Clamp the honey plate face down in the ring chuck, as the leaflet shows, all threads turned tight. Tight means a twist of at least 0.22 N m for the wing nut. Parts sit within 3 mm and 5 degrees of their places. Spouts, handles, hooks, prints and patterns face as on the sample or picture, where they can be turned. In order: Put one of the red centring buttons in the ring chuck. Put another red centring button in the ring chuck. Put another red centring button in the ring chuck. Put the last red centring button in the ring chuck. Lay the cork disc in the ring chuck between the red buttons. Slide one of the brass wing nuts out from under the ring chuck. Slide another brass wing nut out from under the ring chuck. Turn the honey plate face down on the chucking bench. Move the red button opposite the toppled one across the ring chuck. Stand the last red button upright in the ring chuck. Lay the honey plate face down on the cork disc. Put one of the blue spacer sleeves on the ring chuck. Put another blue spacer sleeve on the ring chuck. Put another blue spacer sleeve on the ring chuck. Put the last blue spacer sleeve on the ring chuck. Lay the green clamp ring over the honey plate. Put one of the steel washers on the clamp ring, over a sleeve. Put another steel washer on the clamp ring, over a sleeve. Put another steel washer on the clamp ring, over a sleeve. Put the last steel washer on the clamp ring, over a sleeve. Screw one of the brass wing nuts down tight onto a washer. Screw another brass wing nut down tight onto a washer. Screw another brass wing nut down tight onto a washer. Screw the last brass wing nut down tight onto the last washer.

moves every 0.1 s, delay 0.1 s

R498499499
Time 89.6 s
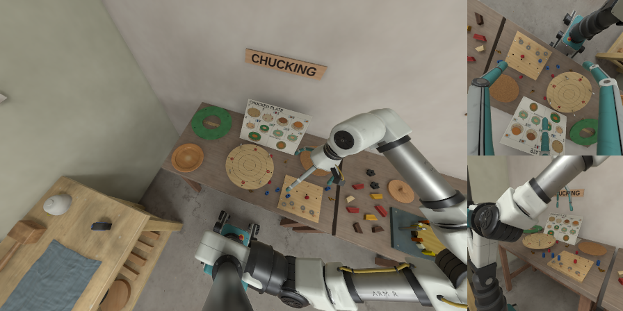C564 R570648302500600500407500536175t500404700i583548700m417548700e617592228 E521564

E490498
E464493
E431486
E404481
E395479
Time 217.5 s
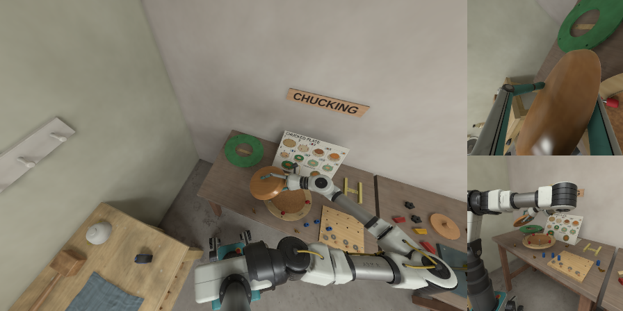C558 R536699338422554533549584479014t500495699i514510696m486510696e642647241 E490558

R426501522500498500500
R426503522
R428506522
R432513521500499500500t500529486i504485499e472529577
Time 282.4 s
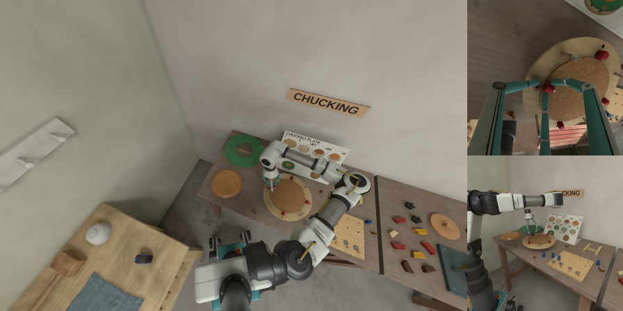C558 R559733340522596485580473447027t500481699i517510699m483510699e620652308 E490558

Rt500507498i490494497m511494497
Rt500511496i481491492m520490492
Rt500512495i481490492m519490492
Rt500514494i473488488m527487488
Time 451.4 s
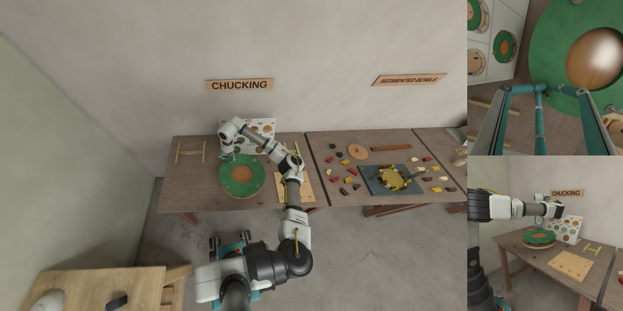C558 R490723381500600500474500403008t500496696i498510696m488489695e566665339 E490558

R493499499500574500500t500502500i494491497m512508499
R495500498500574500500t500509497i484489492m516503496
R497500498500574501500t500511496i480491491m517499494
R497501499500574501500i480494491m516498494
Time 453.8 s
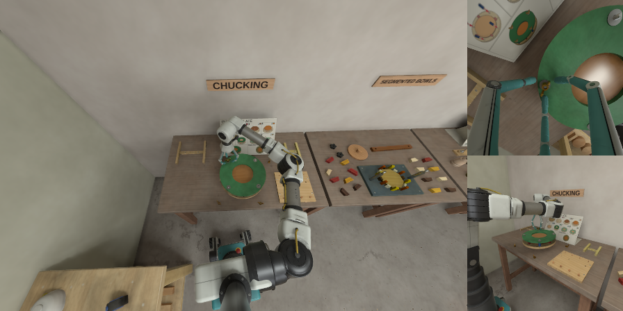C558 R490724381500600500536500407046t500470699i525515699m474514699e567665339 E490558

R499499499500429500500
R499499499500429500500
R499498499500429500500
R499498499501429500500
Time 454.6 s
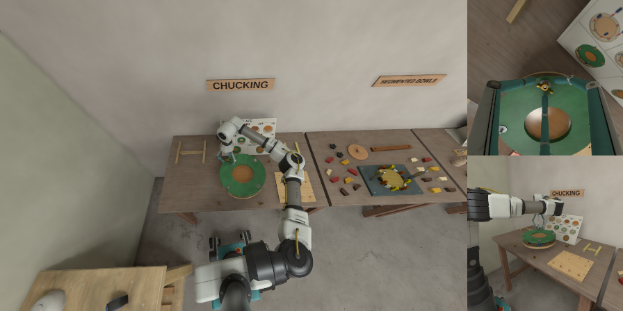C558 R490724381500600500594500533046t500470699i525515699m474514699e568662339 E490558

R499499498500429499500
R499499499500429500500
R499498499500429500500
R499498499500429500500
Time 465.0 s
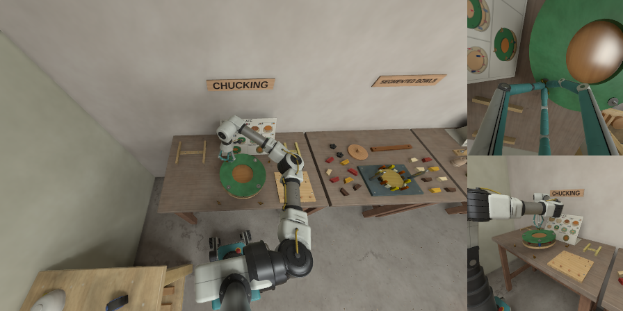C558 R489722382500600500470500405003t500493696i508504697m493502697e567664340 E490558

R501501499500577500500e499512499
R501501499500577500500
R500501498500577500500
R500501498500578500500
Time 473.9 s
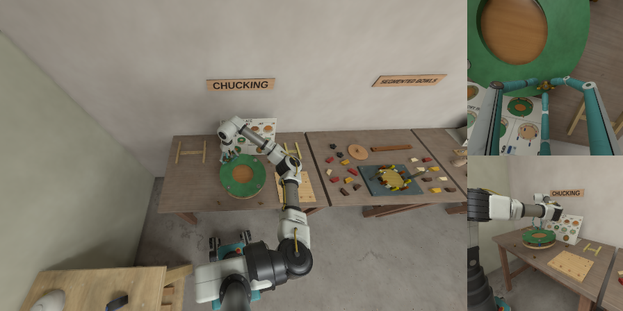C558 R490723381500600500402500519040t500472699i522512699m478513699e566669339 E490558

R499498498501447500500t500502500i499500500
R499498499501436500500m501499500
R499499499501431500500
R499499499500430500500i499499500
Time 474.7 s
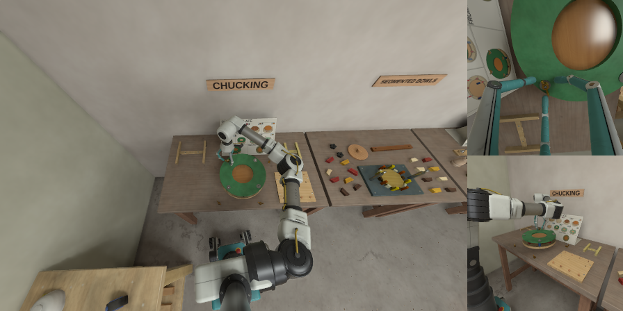C558 R490723381500600500452500412047t500470700i525515700m474515700e567665339 E490558

R499499498500429500500
R499499498500429500500
R499499498500429500500
R500499499501429500500
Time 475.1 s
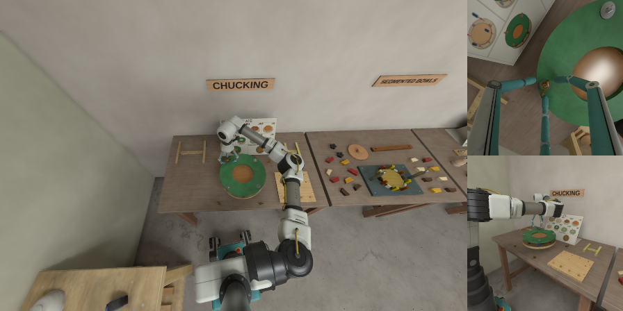C558 R490723381500600500527500404047t500470700i525515700m474515700e567664339 E490558

R500499499501429500500
R499498499500429500500
R499499498500429500500
R499499499500429500500
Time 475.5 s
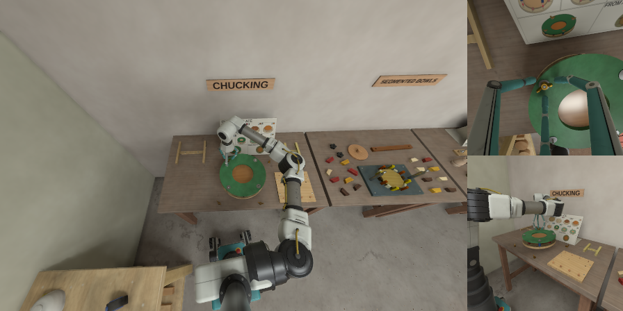C558 R490723381500600500586500449047t500470700i525515700m474515700e568662339 E490558

R499499499500429500500
R499498499500429500500
R499498499500429500500
R499499499500429500500
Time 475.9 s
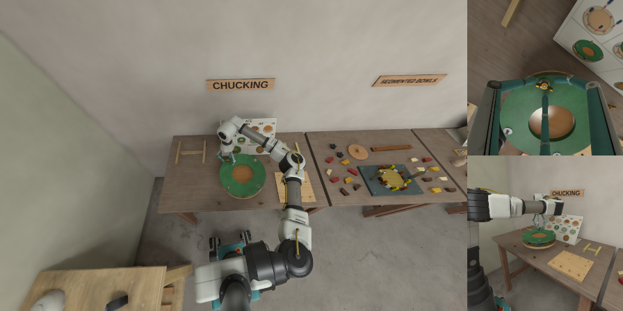C558 R490723381500600500597500524047t500470700i525515700m474515700e568661339 E490558

R499499499500429500500
R499499499500429500500
R499499499501428500500
R499499498501428500500
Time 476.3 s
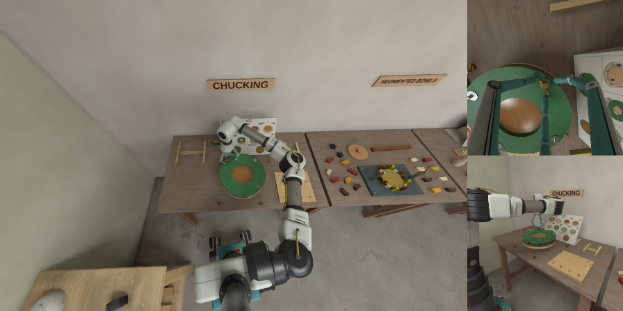C558 R490723381500600500553500585047t500470700i525515700m474515700e568660339 E490558

R500499498500431500500t500503500i497499500m503499500
R500499498500443500500t500509500i493496500m507496500
R499498499500457500500t500513500i490494500m511494500
R499498499500474500500t500513500i490494500m510494500
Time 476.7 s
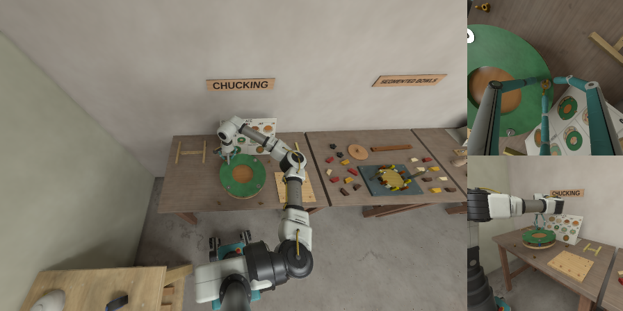C558 R490723381500600500482500598040t500474700i523513700m477514700e568659339 E490558

Rt500506500i491495500m510494500
Rt500505500i496497500m504497500
Rt500502499i498499499m501499499
Rt500510497i490494496m509495496
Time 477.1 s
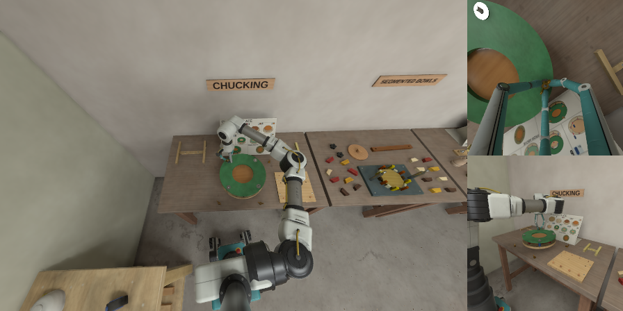C558 R490723381500600500460500592016t500486700i512508700m488507700e568659339 E490558

Rt500516494i482489492m517490492
R499499499500504500500t500522491i474484488m525485488
R499499498500523500500t500524490i473482486m526484487
R499499498500545500500t500521492i476483488m523485489
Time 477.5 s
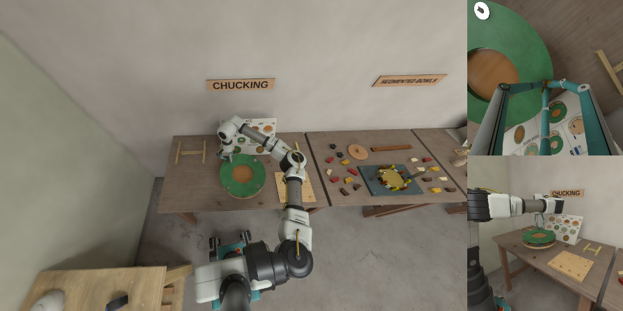C558 R490723381500600500461500592008t500490698i509507698m492506698e568659340 E490558

R500501498500564500500t500517493i478486489m520487490
R499501498500573500500t500516494i479487490m519487491
R499501498500576500500t500515495i481488491m517488492
R499501498500577500500t500514495i482489492m516489493
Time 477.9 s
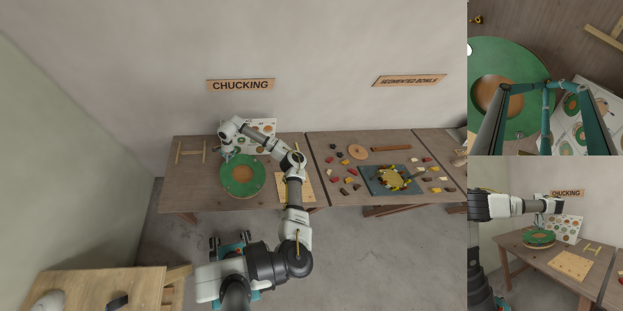C558 R490722381499600500515500599003t500493697i508505698m495505697e568659340 E490558

R498501498499577500500t500513495i483490492m514490493
R498501498499577500500t500511496i485491493m512491494
R498501498500577500500t500510497i487492494m511492495
R498501498500577500500t500509497i488492495m510492496
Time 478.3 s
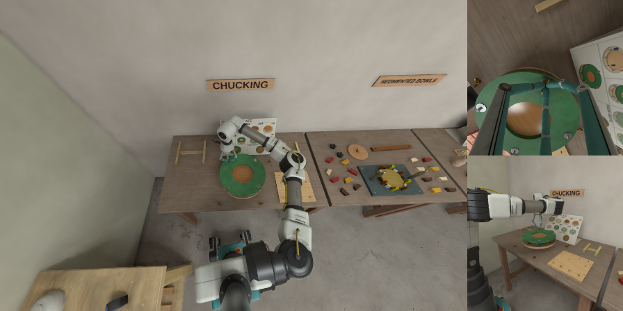C558 R490722381500600500583500556003t500493697i508505698m495505697e568660340 E490558

R498502498500577500500t500508497i488493495m509493496
R498502499500577500500i489493495m508493496
R498502499500577500500t500507498i490494496m507493497
R498502499500577500500t500506498i491494496m506494497
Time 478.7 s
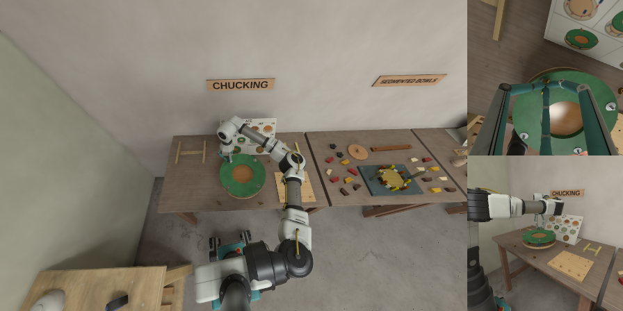C558 R489722381500600500597500477003t500493697i508505698m495506697e568661340 E490558

R498502500500577500500
R499502500500578500500m505493497
R499502500499578500500i490496497
R499502500499578500500
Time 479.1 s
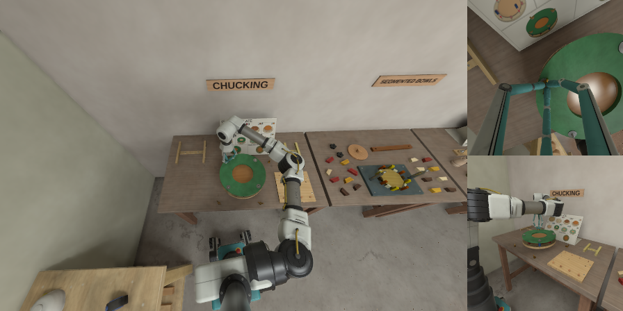C558 R489722381500600501549501413004t500493697i509503698m496508697e567663340 E490558

R500502500499577500500
R500502500500577500500
R500502499500578500500
R500502499500575500500
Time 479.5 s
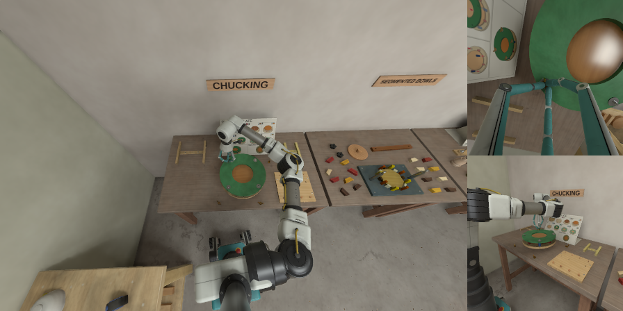C558 R489722382500600500470500405006t500493697i510502698m500511697e567664340 E490558

R499499499500486500500t500505499i490499497m497488499
hold
hold
hold
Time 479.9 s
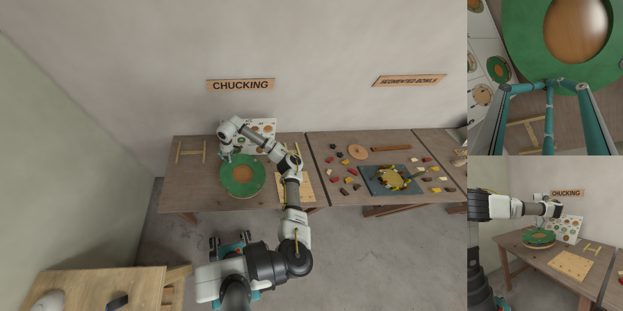C558 R489722381500600501438500421004t500492698i509501698m502509696e567665340 E490558

hold
R498500500500496500500t500504498i493498497m500494499
R497500500500497500500t500496500i501502499m492499501
R497500501500496500500t500484501i512509501m482505503
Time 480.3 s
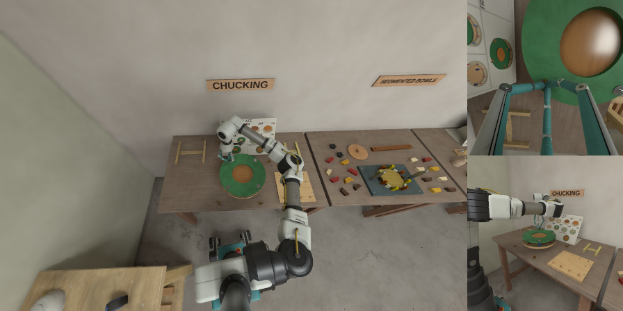C558 R489722381500600500462500408002t500493698i508502698m499506696e567664340 E490558

R497500501500493500500t500478502i517512502m476508504
R497499500501486500500i515511502m472509505
R497499500501477500500m469510506
R497500500501466500500m477504502
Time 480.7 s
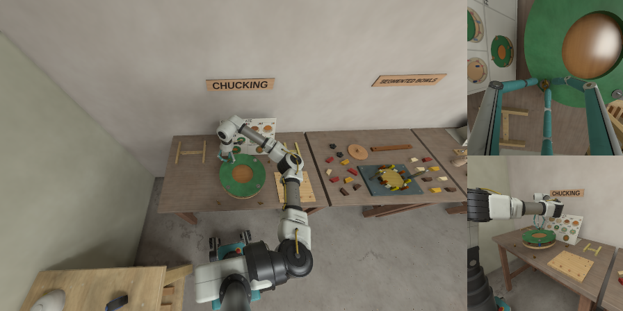C558 R489722382500600500468500405036t500473699i523513699m486514698e566664340 E490558

R499499499500457500500m495501500
R500499498500451500500m505498499
R500499499500448500500m508497499
R500499499501447499500m506498500
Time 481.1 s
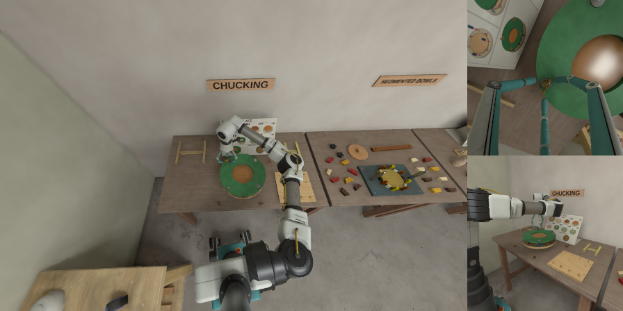C558 R489722382500600500509500400050t500471699i525515699m468517700e567663340 E490558

R500499499501449500500
R499499499500463500500
R499499499500478500500
hold
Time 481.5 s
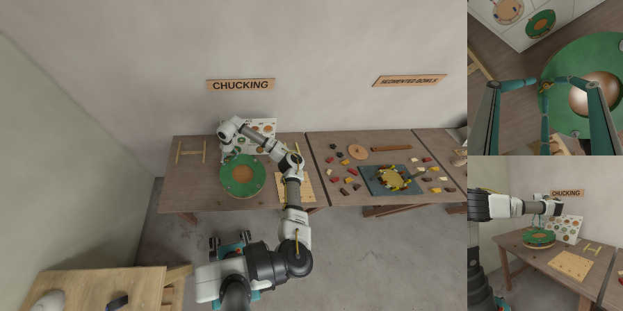C558 R489722382499600501559501419046t500471699i525515699m474515700e567662340 E490558

R499499498
hold
hold
hold
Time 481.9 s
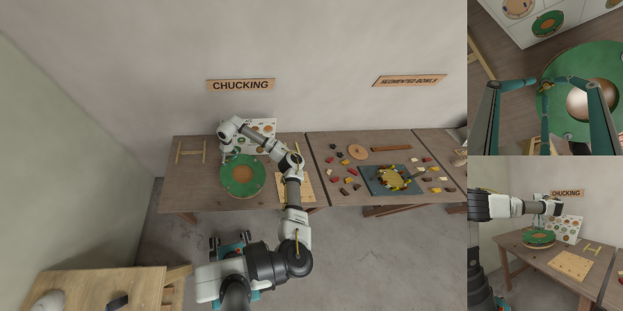C558 R489722382500600501566501424046t500471699i525515699m474515700e567662340 E490558

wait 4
R498498500500493500500
R496498501500486500500
R495498502500480500500
R495498502500480500500
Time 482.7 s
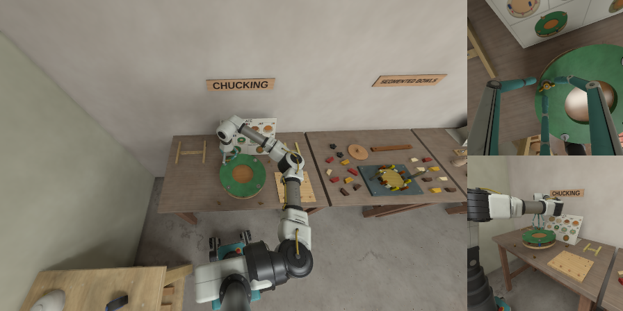C558 R488722382499600500571501430046t500471699i525515699m474515700e567662340 E490558

R496498501500485500500
hold
hold
Rt500502500i498498500m503498500
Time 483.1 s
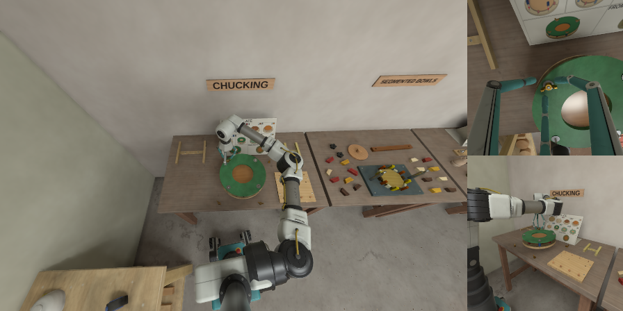C558 R488722383499600500581501442046t500471699i525515699m474515700e565661340 E490558

Rt500508500i493496500m508496500
Rt500502500i497498499m504498499
Rt500512497i485491495m515491495
Rt500503500i498499500m503498500
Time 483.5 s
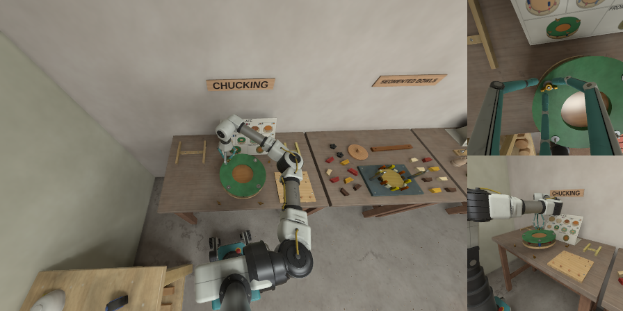C558 R488722383499600500582501442035t500476699i520512699m480512699e565661340 E490558

Rt500503501i499499502m502499501
Rt500498501i503502502m498501502
Rt500512497i485491495m515491495
Rt500502500i498499500m500500501
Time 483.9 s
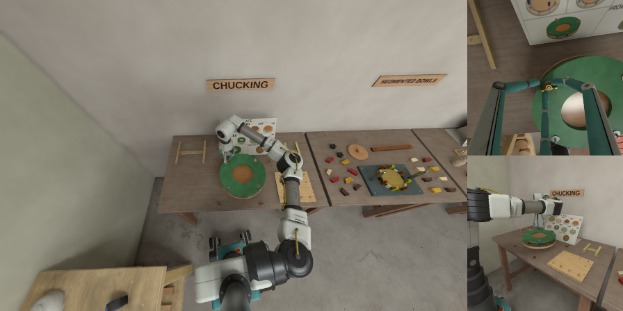C558 R488722383499600500582501442025t500480699i517510699m485509699e565661340 E490558

Rt500506499i492496498m508496498
Rt500494502i506505503m495503502
Ri505503502m495503501
Rm494503501
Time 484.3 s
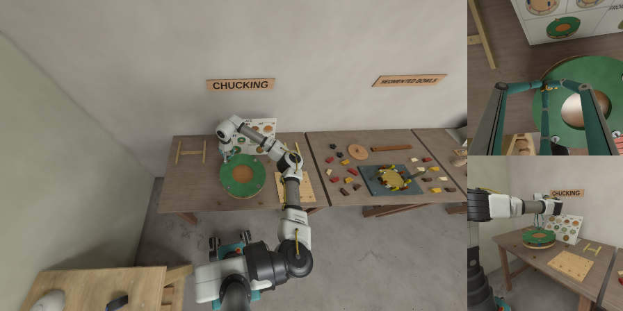C558 R488722383499600500582501442017t500484699i512507698m487508699e565661340 E490558

Rm498501500
hold
R500499498500503500500
R501499499500519500500
R502499501500537500500
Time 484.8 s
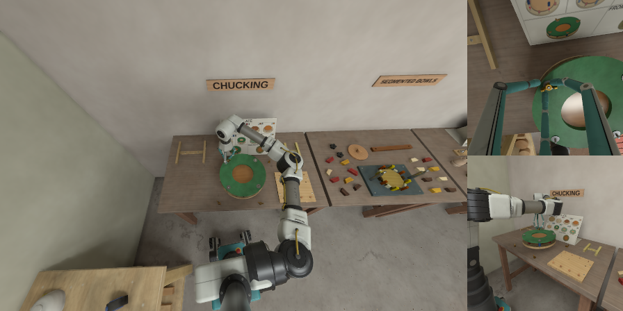C558 R488722383499600500581501442025t500482699i516509700m483510700e565661340 E490558

R502499501500546500500
R502499501500546500500
R502499500500543500500
R503499500500541500500i499501500m501499500
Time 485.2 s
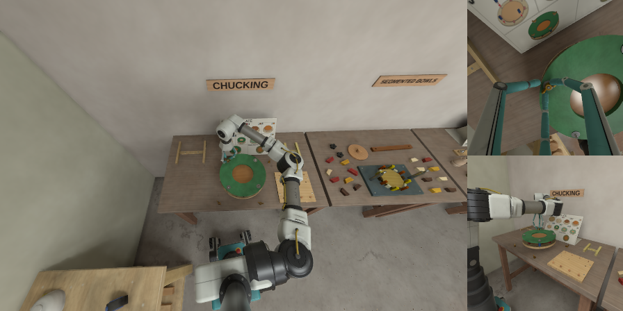C558 R488722383499600500551501414025t500482699i517508700m483510700e566662340 E490558

R503499499500540500500
R503499499500540500500i498506500m502495499
R502499499500540500500m503493499
R502499498500540500500m503490498
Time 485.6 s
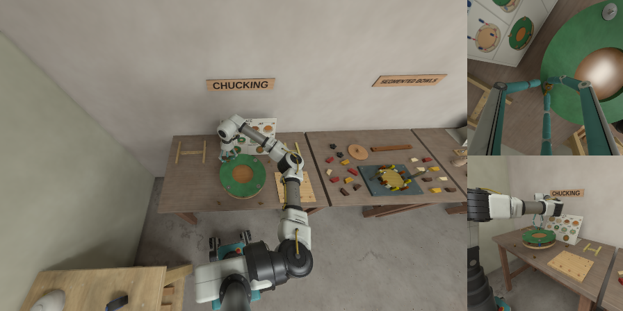C558 R489722383499600501510501401027t500482699i517501699m483516700e567663339 E490558

R502499498500540500500i500511501m504488498
R502499497500539500500i499517501m504487498
R501499498500532500500i499519502m504485498
R500498498500525500500i500522502m502480497
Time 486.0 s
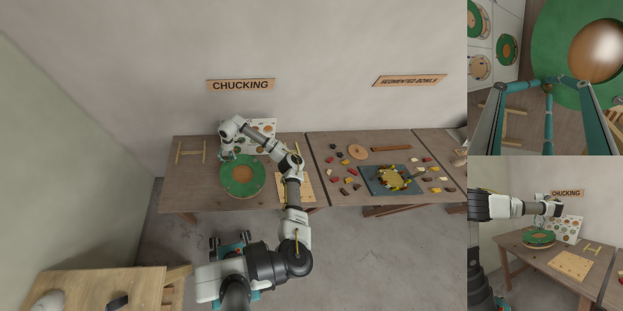C558 R490722383499600501468500405028t500482699i516497697m485521700e567664339 E490558

R499498498500518499500i500524503m502477497
R499499498500516499500i500526503m502474497
R499499498500514500500i500527503m502473496
R501499501500515500500i499500500m503477496
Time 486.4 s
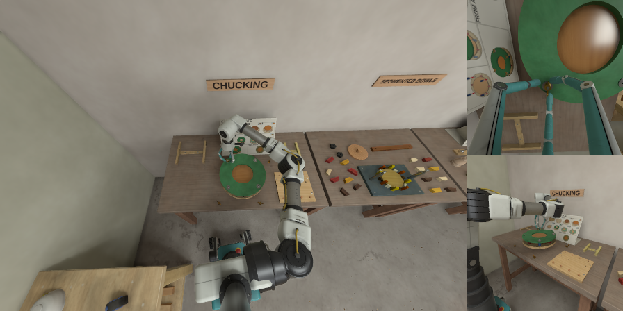C558 R490722383499600500447500415031t500482699i517516700m486519700e567664340 E490558

R503499503500514500500i500489499m501477496
R504499503500514500500i500487499m500477496
R504499503501514500500m499476496
R504499503501515500500
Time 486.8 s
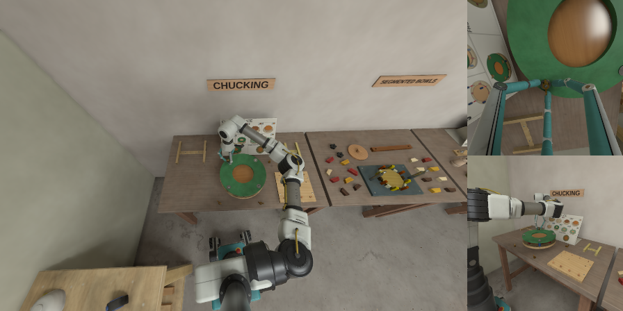C558 R491722382499600500436499424026t500482699i516512700m488515700e568665340 E490558

R505499504501515499500m498475495
R505499504501516499500m497474495
R506499504500522499500
R506499504500529500500m495473496
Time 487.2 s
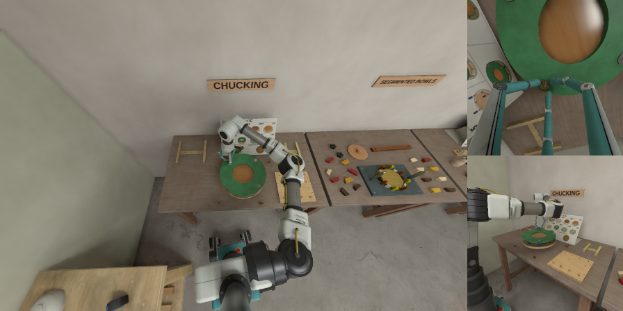C558 R491722382499600500425499434025t500482699i517510699m489516699e569665340 E490558

R506499504501529500500m494472496
R506498505501525500500
R506498505501519499500m492469496
R507498504500517499500m489467497
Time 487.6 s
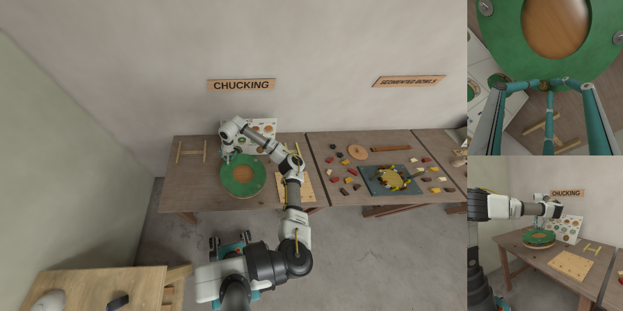C558 R492722381499600500410499456026t500481699i517510699m492518698e570666340 E490558

R507498503500515499500t500501500m487466497
R507498503501515500500m485465497
R508498502501515500500m484465497
R508498502501515500500t500502500m482465498
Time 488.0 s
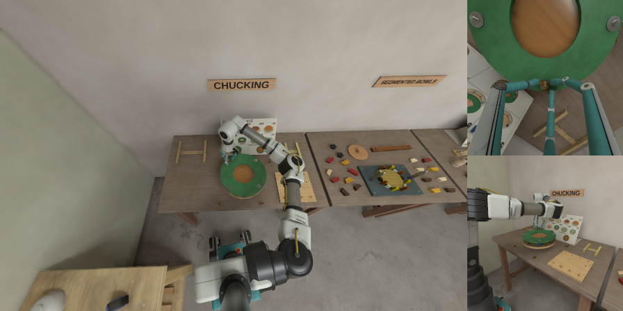C558 R492722381499600500405499470027t500480700i517510699m496520698e570666339 E490558

R501499499500499500500m481465498
R501499499t500502500m480465498
Rt500503499m479466498
Rm479468498
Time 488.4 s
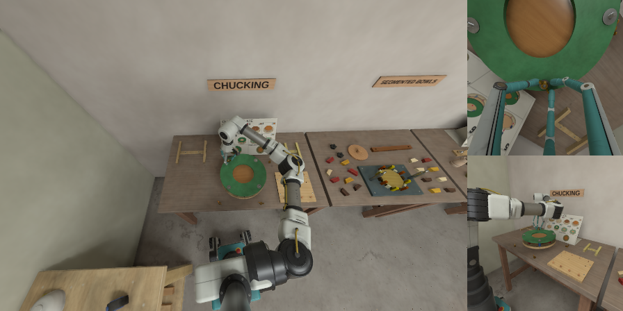C558 R491722381499600500403499474027t500479700i517510699m495519698e570666339 E490558

Rm479469498
R500499499500500500500t500506499m479470499
Rm478470499
Rt500507498m477471499
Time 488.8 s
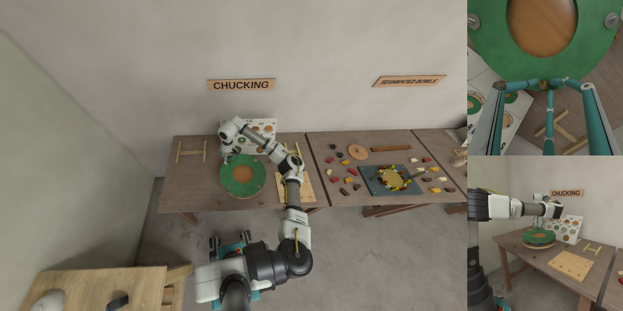C558 R490722381499600500404499471027t500479700i517510699m494518698e569666339 E490558

Rt500508498
Rt500509497m477473499
R499499499500500500500t500510498m477474500
Rt500511497m476474500
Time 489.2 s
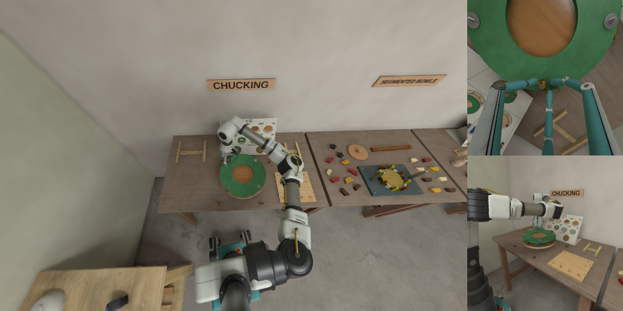C558 R490722380499600500404499471027t500478700i517510699m492516698e568666339 E490558

Rt500512497
Rt500513497m475475500
Rt500514497m475475500
R499499499500500500500
Rt500515496m474476500
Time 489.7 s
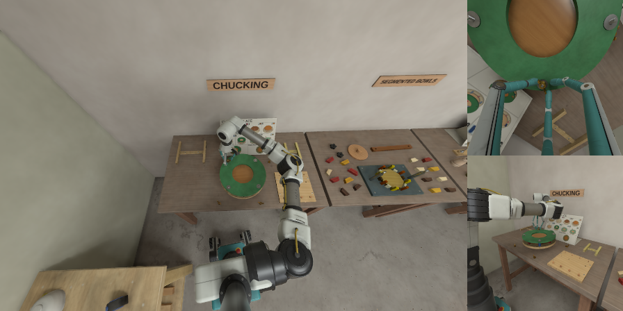C558 R489722380499600500405499469027t500478700i517510699m491515698e567666339 E490558

Rt500516496
Rm473476500
Rt500514496i502501500m471478500
R502499501500500500500m470478500
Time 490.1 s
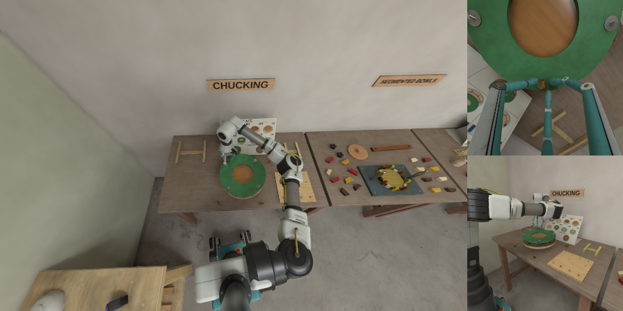C558 R489722380499600500405499468027t500478700i517510699m490515699e567666339 E490558

R505499502501495500500t500514495m470478500
R505499503501490500500m469478500
R504499503501486500500m470478500
R503499503501485500500m470478500
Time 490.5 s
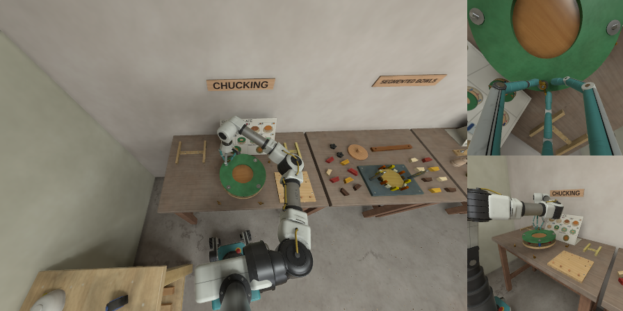C558 R490722380499600500407499463028t500481699i518511699m487517699e568666339 E490558

R502497503500486500500t500508497i502501500m469479500
R501488503t500503498i504502500m467480500
R501480502501494500500t500501498m468479499
R505475496501490500500t500499499i502501500m468479499
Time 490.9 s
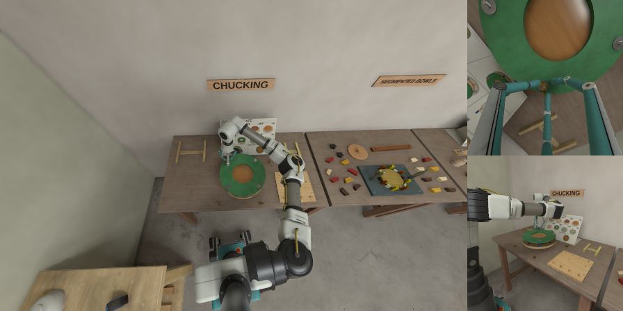C558 R491722380499600499415499448030t500483698i520512700m482517699e569666340 E490558

R512476485501481500500t500495501m498498499e517484497
R518485474500471500500t500492503m519512501e527485494
R523492470500464500500t500493503m523513501
R525499467500460499500t500495501
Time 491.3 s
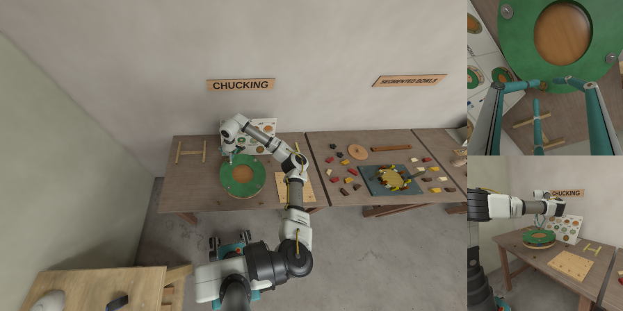C558 R494715378499600501424499435044t500479698i522513700m461503699e573661338 E490558

R526501466500458499500t500498500m508505500
R526501465500457499500t500499500
R526501465499457499500
R526501466499457500500
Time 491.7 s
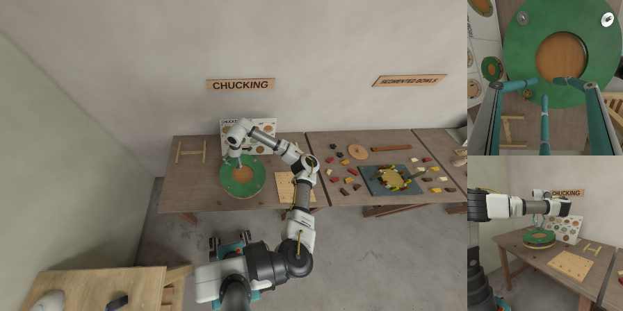C558 R502715367499600500460500408038t500475699i522513700m477513700e583660335 E490558

R526502466499458500500
R526502466500458500500
R526502466500458499500
R525501466500457499500
